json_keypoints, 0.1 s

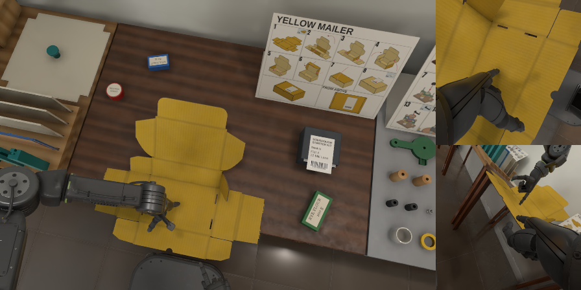R 209 -154 761, 20 11 -97, 78 58 23, 0, tips 36 68 75, 22 120 82, 5 30 61, -7 28 55, -17 29 51. L 361 49 825, -60 26 -76, -69 32 66, 65, tips 11 2 104, 23 -123 79, 4 -30 61, -8 -28 54, -17 -29 51. Base. Camera 342 -141 1830, 28 6 -96, 20 -98 0
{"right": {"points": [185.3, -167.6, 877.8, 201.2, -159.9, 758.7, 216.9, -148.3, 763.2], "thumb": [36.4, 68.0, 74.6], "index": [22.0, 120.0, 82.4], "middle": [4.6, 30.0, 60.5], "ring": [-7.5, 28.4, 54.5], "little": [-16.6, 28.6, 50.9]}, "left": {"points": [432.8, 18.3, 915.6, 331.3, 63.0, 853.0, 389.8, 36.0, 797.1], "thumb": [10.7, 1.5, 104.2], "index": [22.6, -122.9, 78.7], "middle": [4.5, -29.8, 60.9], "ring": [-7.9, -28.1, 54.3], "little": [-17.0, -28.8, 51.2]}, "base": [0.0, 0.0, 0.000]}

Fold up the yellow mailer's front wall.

{"right": {"points": [177.0, -123.1, 847.5, 196.9, -112.4, 729.2, 213.1, -102.0, 734.6], "index": [22.1, 121.2, 79.9], "middle": [4.6, 29.4, 61.1], "ring": [-7.5, 28.0, 55.4], "little": [-16.0, 28.3, 51.4]}, "left": {"points": [434.9, 17.7, 898.9, 333.9, 63.4, 841.0, 378.5, 43.4, 790.3], "thumb": [11.0, 1.9, 104.2], "index": [24.6, -111.9, 90.7], "middle": [4.5, -29.5, 61.6], "ring": [-7.7, -27.7, 55.3], "little": [-16.3, -29.0, 51.1]}, "base": [-0.2, 0.0, 0.000]}
